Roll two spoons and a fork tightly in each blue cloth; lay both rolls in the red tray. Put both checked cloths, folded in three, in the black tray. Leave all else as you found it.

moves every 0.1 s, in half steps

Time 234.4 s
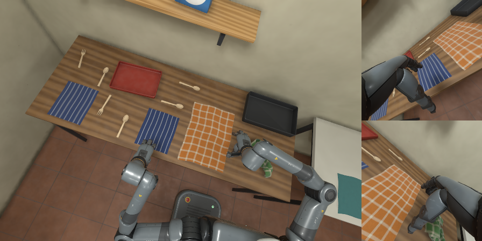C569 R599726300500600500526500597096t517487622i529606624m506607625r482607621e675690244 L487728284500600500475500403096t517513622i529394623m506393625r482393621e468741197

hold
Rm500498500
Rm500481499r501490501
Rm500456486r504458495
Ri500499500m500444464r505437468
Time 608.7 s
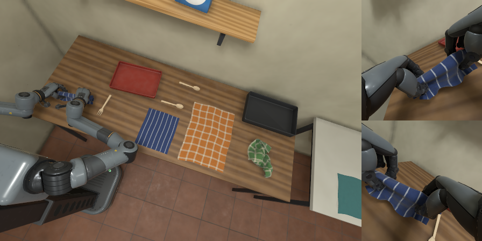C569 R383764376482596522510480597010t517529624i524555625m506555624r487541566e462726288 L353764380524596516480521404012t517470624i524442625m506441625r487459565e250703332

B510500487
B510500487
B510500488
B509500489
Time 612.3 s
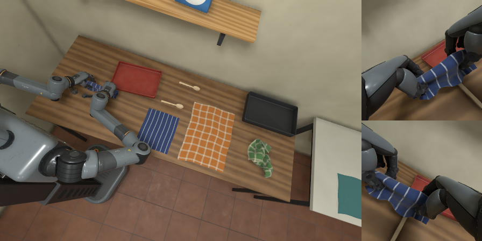C569 R418764390488596525531480593010t517529624i524555625m506555624r487541566e477726286 L391764400527596510460520411012t517470624i524442625m506441625r487459565e279703375

B510500488
B510500487
B510500487
B510500487
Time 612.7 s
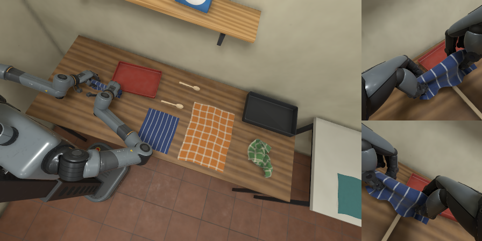C569 R425764391488596526534480592010t517529624i524555625m506555624r487541566e480726285 L397764403527596509457520412012t517470624i524442625m506441625r487459565e285703382

B510500489
B508500490
B507500491
B506500492
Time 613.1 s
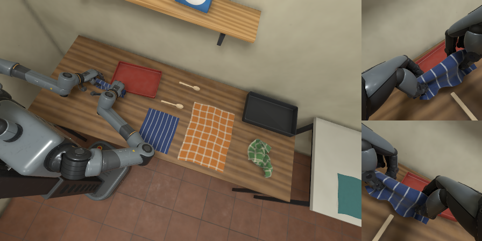C569 R430764392489596526537480591010t517529624i524555625m506555624r487541566e482726285 L403764405527596508454520414012t517470624i524442625m506441625r487459565e291703387

B504500495
B502500498
hold
hold
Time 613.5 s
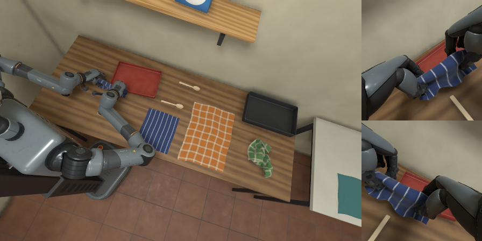C569 R432764392489596526538480590010t517529624i524555625m506555624r487541566e482726285 L405764405527596508453520414012t517470624i524442625m506441625r487459565e292703389

B500500500
hold
R503500501 L503500501
R510500508502498499500 L509500506502498499500
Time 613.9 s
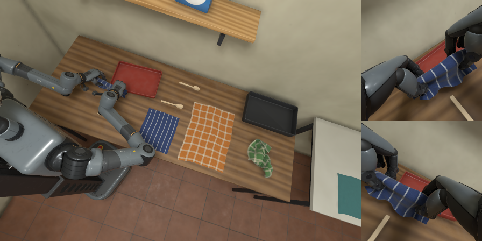C569 R432764392490596526538480590010t517529624i524555625m506555624r487541566e482726284 L406764405527596508453520414012t517470624i524442625m506441625r487459565e293703389

R519500516502496499500 L518500514502496499500
R531500528504494500500 L530500522504496500500
R540500534506494499500 L537500526506494499500
R544498536506494499500 L543500528506492499500
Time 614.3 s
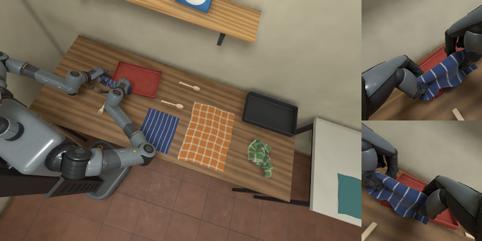C569 R440764399489595529534476591010t517529624i524555625m506555624r487541566e484724285 L412764410528595512457524413011t517470624i524442625m506441625r487459565e298708391

R544498536506494499500 L542498530505492497500
R543498535506492499500e510482508 L541498529505494497500e543518513
R543498535506492499500e508482509 L540498530506492499500e543516513
R544498536506494499500e505486511 L541500529506492499500e544518510
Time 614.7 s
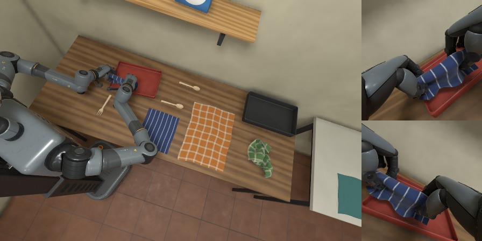C569 R448764406489594532529473592010t517529624i524555625m506555624r487541566e485721286 L420764416528594517462528412011t517470624i524443625m506441625r487459565e307712394

R544500536505494497500e503488512 L541500529505492497500e545518508
R541500536505492497500e503488512 L541500529505494497500
R541500536506492499500e501490513 L540500530506494499500
R541500536506494499500e501490516 L540498530506492499500
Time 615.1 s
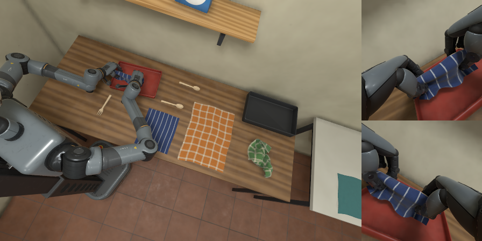C569 R458764415488593535523468592010t517529624i524555625m506555624r487541566e486718289 L430764424529593523467532411011t517469624i524443625m506441625r487459565e317715395

R543498535506494499500 L540500530506492499500
R541500536506492499500 L541502531507492496500
R539502540508492497500 L537504533507492496500
R535506542508494497500 L532506537506494499500
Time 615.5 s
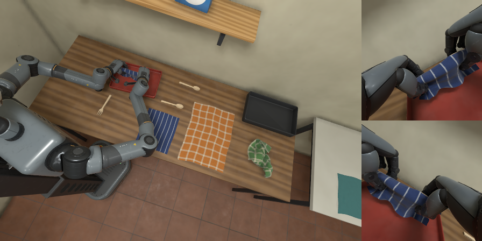C569 R467764423488591539518463591010t517529624i524555625m506555624r487541566e485716294 L439764431529591529473537411011t517469624i524443625m506442625r487459565e327719395

R532508544506496499500 L529508539506498499500
R526512545506498499500 L524512539506498499500e529500501
R523514545508500497500 L518514541508498497500e526498500
R518516541508500497500 L514512538
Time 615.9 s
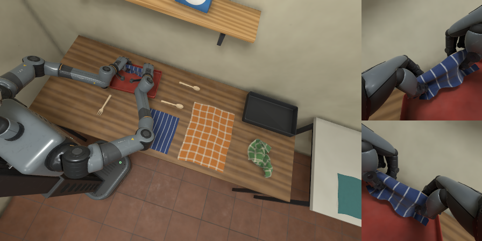C569 R473767433488590543516459590010t517529624i524555625m506555624r487541566e481717302 L444767440529589534475541412011t517469624i524443625m506442625r487459565e334719395

R514512534 L512512530503500498500
R509508525503500498500 L508508524503500498500
R505506516 L504506514504500500500
R501506506 L501506506m500501500
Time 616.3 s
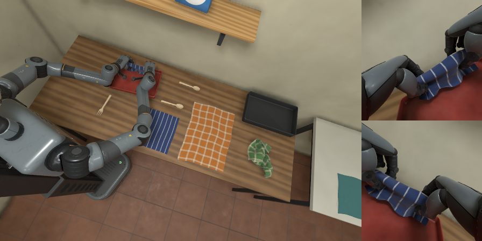C569 R474769438489589545515457589010t517529624i524555625m506555624r487541566e477718307 L445769444530588536475544414011t517469624i524443625m506442625r487459565e336720395

R500506500 L500506500
R501510497 L499510498
R501514497 L500514496
R501516497 L500516496
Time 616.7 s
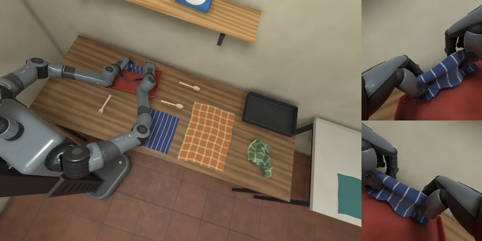C569 R475772438489589545515457589010t517529624i524555625m506555624r487541566e476720308 L445772444530588536475544414010t517469624i524443625m506442625r487459565e337721394

R499516498 L499516498
R498514497 L498516497
R499514494 L497514495
R497512492498500501500 L497512492496500500500
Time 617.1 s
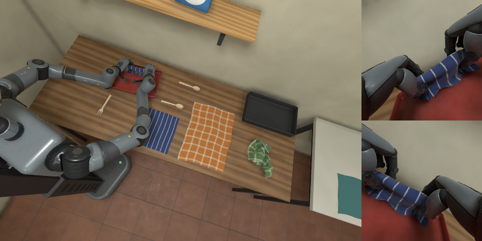C569 R474775437489589545515457589010t517529624i524555625m506555624r487541566e474722307 L445775443530589536475543413010t517469624i524443625m506442625r487459565e337723393

R497512492494500501500 L499510491493500500500
R498508489492500503500 L498508489491500501500
R497506488489500502500 L497506488490500504500
R496506486489498502500 L497506488490500504500
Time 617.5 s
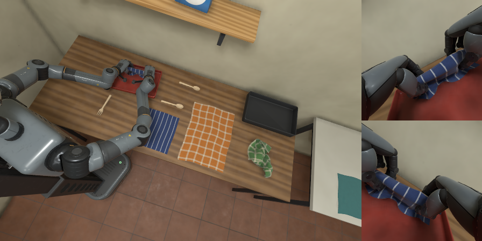C569 R473777434488591539516463592010t517529624i524555625m506555624r487541566e476719307 L445777440528591530474537411010t517469624i524443625m506442625r487459565e337723393

R497506488489498502500 L497506488489500502500e499494506
R497506488489500502500 L497506488489500502500e499494506
R497506488489500502500 L497504488492500503500e499496503
R497506488490500504500 L498506485490500504500
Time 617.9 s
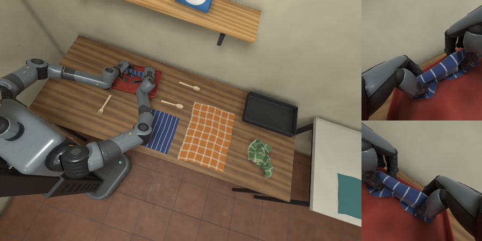C569 R473778432486593533516469594010t517529624i524555625m506555624r487541566e479714308 L444778438527593524474531409010t517469624i524443625m506442625r487459565e336722394

R497504488489500502500 L497506488489500502500
R497502488489500502500 L498504489488500503500i500501500
R496502490488500503500e508456516 L497502492488500503500
R497504492485500502500e505450523 L499500494488500503500
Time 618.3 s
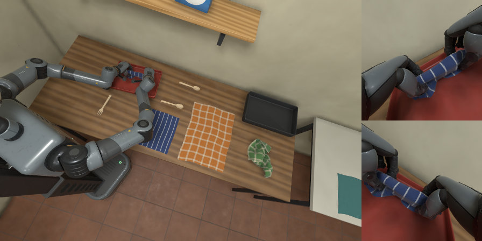C569 R472779429484595526517477596010t517529624i524555625m506555624r487541566e481708310 L443779435525595516474523406009t517468624i524443625m506442625r487459565e336721394

R499502494485500502500e500454523 L497502492486500504500i500501500m500501500
R497502492486500504500 L497502492485500502500
R497502492486500504500 L499500494488500503500
R497502492488500503500 L499502494489500502500t500498500
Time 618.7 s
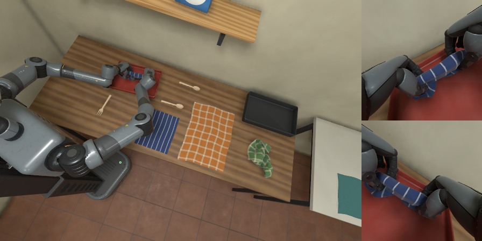C569 R472780427482597515517489598010t517529624i524555625m506555624r487541566e481699314 L443779433523597506474512404009t517468624i524443625m506443625r487459565e336720395

R499502494489500502500 L499502494489500502500i500502500
R500502496491498501500 L500502496492500503500m500501500
R499502498
R499502498497500499500e499494503 L500502500498500501500t500497499
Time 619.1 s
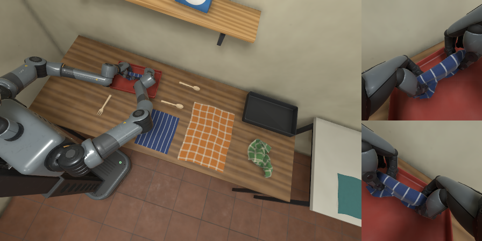C569 R472780426481598510517493598009t517529624i524555625m506554624r487541566e480694317 L443779432522598501473507404009t517469624i524444625m506443625r487459565e337720395

Re499496503 Lm500501500
Li500502499
R499502503
hold
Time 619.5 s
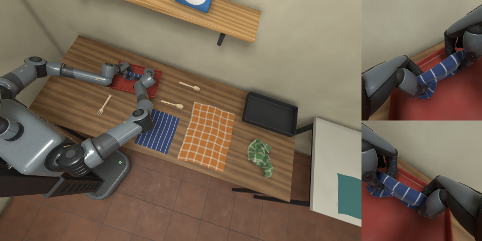C569 R472780426481598510517494598009t517529624i524555625m506554624r487541566e480694317 L443779432522598501473507404008t517469624i524444625m506444625r487459565e337719395

hold
R501498502504500500500 L499500503503500498500
R500496504509500499500 L500496504508500497500
R501492506515500498500 L501492506514500496500
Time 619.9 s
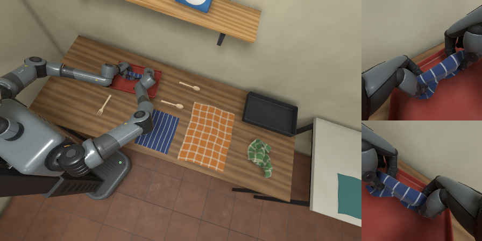C569 R472779427482597514517489598009t517529624i524555625m506554624r487541566e480695316 L443779433523597505474511404007t517468624i524445625m506444625r487459565e336720395

R503486508520500495500 L503486508518500496500
R503484508523500495500 L503484508521500496500
R503484508521500496500 L501486506523500495500
R503488508521500496500 L503490508522500494500
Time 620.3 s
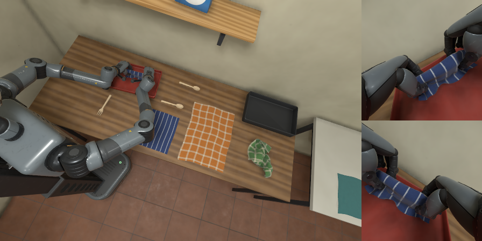C569 R472776429485595528516474595009t517529624i524555625m506555624r487541566e482706309 L443776435526594520474527407007t517468623i524444625m506444625r487459565e335721394

R504490510523500495500 L502490511520500495500e500502500
R504492510523500495500 L501492509520500495500e502502499
R503494508521500496500 L503494508521500496500e502506496
R503498508521500496500 L501498506521500496500e503510493
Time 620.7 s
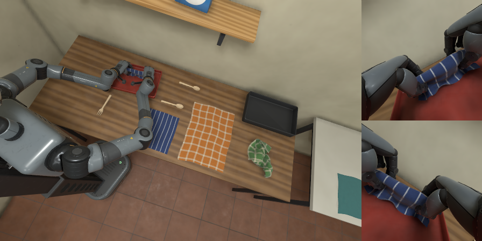C569 R473774431489590543515459590009t517529624i524555625m506555624r487541566e479719303 L444774438529589534475542413006t517467623i524444625m506444625r487459565e335722394

R503500508523500495500 L500498507522500494500
R503500508523500495500 L501500509522500494500
R504500507523500495500 L501502509520500495500
R503500508521500496500 L503500508521500496500
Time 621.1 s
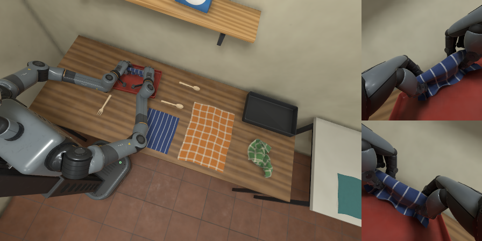C569 R474774434491582557513444582009t517529624i524555625m506555624r487541566e470732300 L445774440533582548477556420006t517467623i524445625m506444625r487459565e336725392

R503502508521502496500 L501500509521500496500
R503500508523502495500t500502500 L501500509520500495500
R503502508521500496500 L501500509520500495500e512504497
R503500508518500496500m500499500 L501500509518498496500e513502499
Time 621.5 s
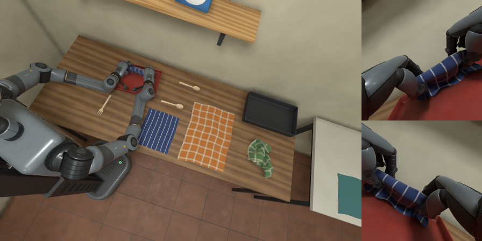C569 R474774436494573568512433574009t517530624i524555625m506555624r487541566e458741301 L445774442535573558478567429006t517467623i524445625m506444625r487459565e338726391

R501500506516500495500 L501500506516498495500
R500500504512500497500i500498500 L502502503512500497500
R499500503509500499500t500502500
L499498503504500500500
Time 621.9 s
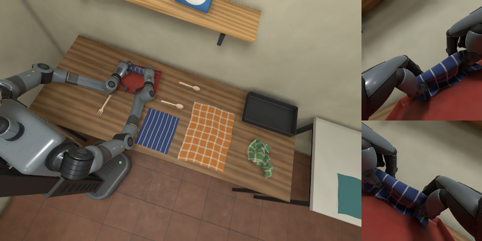C569 R474774437495567574510426567008t517530624i524554625m506554624r487541566e452744303 L445774443536567565480574435006t517467623i524445625m506444625r487459565e340727390

Rm500499500 L500498500502500499500
Ri500497499
Rt500503499
Rm500499500
R499498498
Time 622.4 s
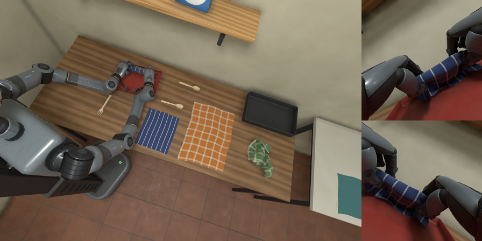C569 R474774437495567574510426567007t517530624i524554625m506553624r487541566e451744303 L445774443536566565480574436006t517467623i524445625m506444625r487459565e340727390

R500496496502500499500 L498498497
R500496493 L497496492502500499500
R498494489502500499500 L498494489
R497496488 L498494489503500501500
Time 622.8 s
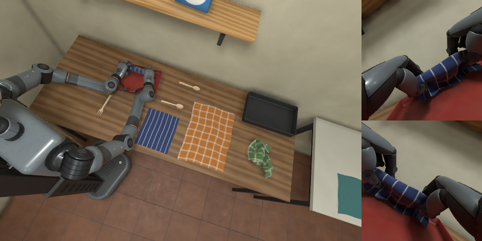C569 R474773436495566575510426566006t517531624i524553625m506552624r487541566e452745301 L445773442537566566481575436006t517467623i524445625m506444625r487459565e339727390

R497498488503500501500 L497496488
R497500488 L497500488
R497502488 L497502488
R497504488 L497504488
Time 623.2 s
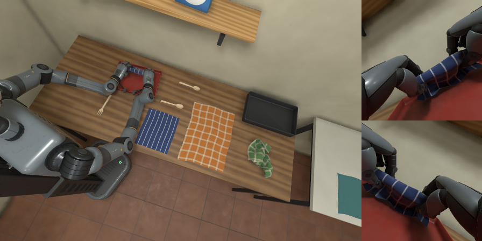C569 R474773433495565576510425565005t517531623i524553625m506552624r487541566e451746298 L444773439536565566481575437006t517467623i524445625m506444625r487459565e339728390

R497504488 L497506488
R497504488 L497506488
R497506488497500499500 L497506488497500499500
R498508489496500500500 L498506489496500500500
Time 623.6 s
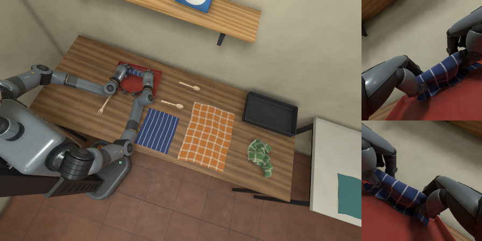C569 R473774431495565576510425565004t517532623i524552625m506552624r487541566e451748295 L444774437537565566480575437006t517467623i524445625m506444625r487459565e338729389

R498508489496500500500 L498506489496500500500
R496506490497500502500 L498506489497500502500
R496506490496500500500 L496506490497500502500
R496508490496500500500 L497506492496500500500
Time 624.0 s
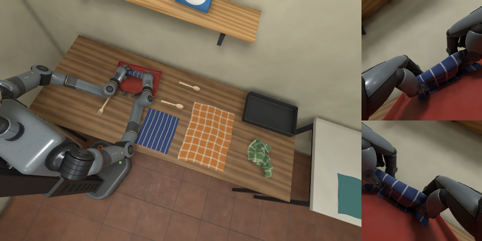C569 R472775429495568574511427568004t517532623i524552624m506552624r487541566e453748293 L443775435536568564480573434006t517467623i524445625m506444625r487459565e337729389

R498508489496500500500 L499508491496500500500
R499506491492500503500 L499506491492500503500
R499504494488500503500 L499504491488500503500e496494505
R498500497486500504500 L499504494485500502500
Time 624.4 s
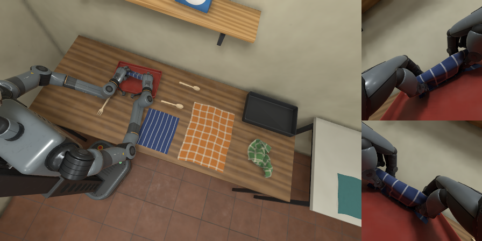C569 R472777426494571570511431571004t517532623i524552624m506552624r487541566e456747291 L443777433535571561479569431006t517467623i524445625m506444625r487459565e336729389

R497502495484500505500 L499504494483500503500
R497500495483498503500 L499502494483500503500
R500502496483498503500 L499500494483500503500
R498500497483500503500 L500500496483500503500
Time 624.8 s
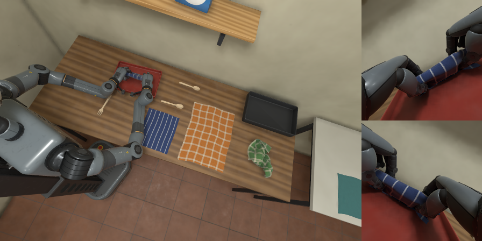C569 R472778425492580560513441580004t517532623i524552624m506552624r487541566e466741290 L443778431533580550478558422006t517467623i524445625m506444625r487459565e335729389

R498502497482500504500 L500502496482500504500
R497500499482500504500 L501502497482500504500
R499500498483500503500 L500502500484502505500
R499500498483500503500e540442520 L500500500484502505500
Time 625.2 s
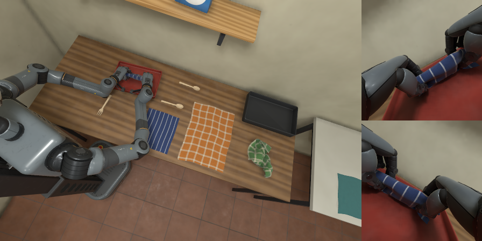C569 R471779424490586549515453587003t517532623i524552624m506552624r487541566e475732292 L442779430530587539476547415006t517467623i524445625m506444625r487459565e334728390

R500500500482500504500 L500498500483500503500
R501500502482500504500 L500498500483500503500
R498500501482498504500 L500500500483500503500
R498500501483498503500 L501500502482500504500
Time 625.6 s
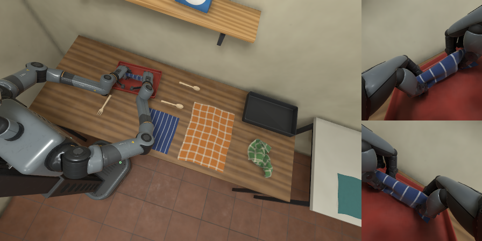C569 R471779424486592537516465592003t517532623i524552624m506552624r487541566e482719298 L442779430528592528475535410006t517467623i524445625m506444625r487459565e334726391

R500500500482500502500 L501500502482500504500e502486511
R498502501480500503500 L500500500483500503500
R499504503482500504500 L500500500483500503500
R498504501482500504500 L499502503483500503500
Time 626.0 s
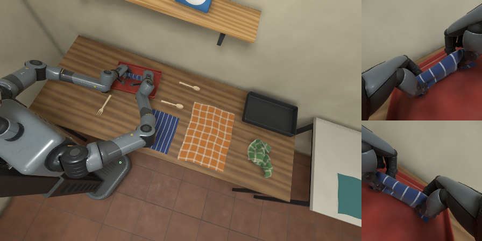C569 R471779424484595525517477596003t517532623i524552624m506552624r487541566e484707305 L442779430525595516474523406006t517467623i524445625m506444625r487459565e334724393

R498506501482500504500 L500502504482500504500
R499506503483500503500 L501504502483500503500
R499506503485500502500 L501504502486500504500
R500506500488500503500 L501504502489500502500
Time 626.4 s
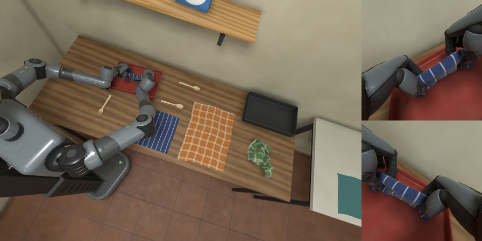C569 R471779424482597515517488598002t517532623i524552624m506551623r487541566e483695313 L442779430523597506474512404006t517467623i524445625m506444624r487459565e335722394

R500506500489500502500 L500504500492500503500
hold
L503502501498500501500
hold
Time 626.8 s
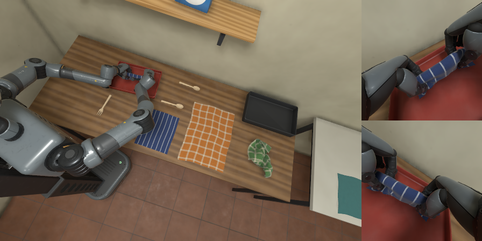C569 R472779424481598510518494598002t517532623i524552624m506550623r487541566e481691316 L442779430522598501473507404006t517467623i524445625m506445624r487459565e335721394

hold
hold
R497504502t500498501i500503501m500506502 L501500502497500499500t500502501i500498501m500497501r500500501
R499502506497500502500t500489501i501515502m500518503r500500501 L501498506t500511501i501487501m500486501
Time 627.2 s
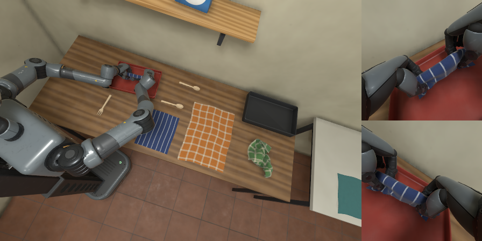C569 R472779424482598510518494598002t517532623i524552624m506550623r487541566e481691316 L442779430522598501473507404006t517467623i524445625m506445624r487459565e336721394

R497500507t500481500i502526501m500529502 L503498508496500500500t500520501i502481501m500480501
R498500508497498502500t500481500m500525501 L501498506t500520500i502479500m500478500r500500501
R500500507i502516499m500519500 L501496506497500502500i502483499m500483499
R500498507496500500500i501509499m500517499 L501496506497500502500t500506499
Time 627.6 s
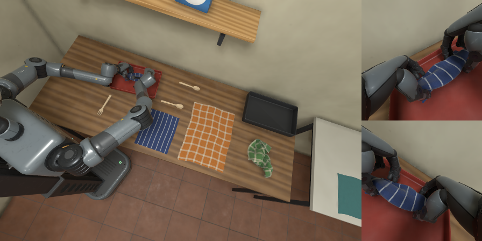C569 R472779425480598507517496598049t517513624i526578626m506578624r487541566e479688319 L443779431521598498473503404049t517487624i526422626m506421625r487460566e336720395

R499496506496500500500m500513499 L501496506497500499500m500496500
R500496507m500510499 L500496504497500499500
R500496507498500501500m500501500e490494511 L500498507
R499498506m500495501e492498510 L501498506498500501500
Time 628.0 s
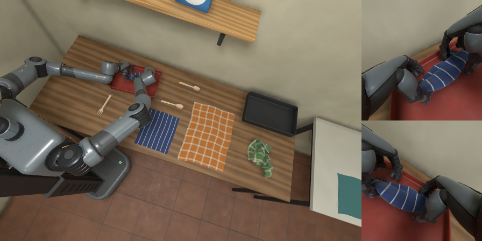C569 R472778426480598505517498598060t516511624i527583625m506590623r487541566e477687322 L443778432521598496473502404055t517489624i527417625m506417625r487460567e337720395

R501498506m500493501 L501498506
R502500503
R501498506 L500498504
R501498506497500499500 L501498506
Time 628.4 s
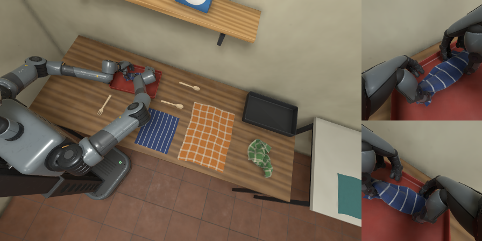C569 R472778427479598505517499598056t516511624i527583625m506584624r487541566e476687322 L443778433521598495473501404055t517489624i527417625m506417625r487460567e337719395

R501498506 L501498506
R500498507 L501498506498500501500
R501498506 L501498506
R500498504 L500498504
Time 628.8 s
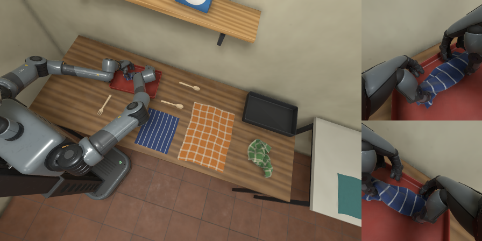C569 R472778429480598503517500598056t516511624i527583625m506584624r487541566e475689323 L443777435520598494473500404055t517489624i527417625m506417625r487460567e338719395

L501500502
hold
hold
hold
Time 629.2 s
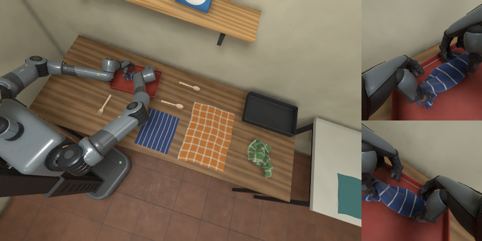C569 R472777429480598503518500598056t516511624i527583625m506584624r487541566e475689323 L444777435520598494473500404055t517489624i527417625m506417625r487460567e338719395

hold
R500498500 L500498500
R500492500 L499492498
R501482497503500501500 L498482497502500499500
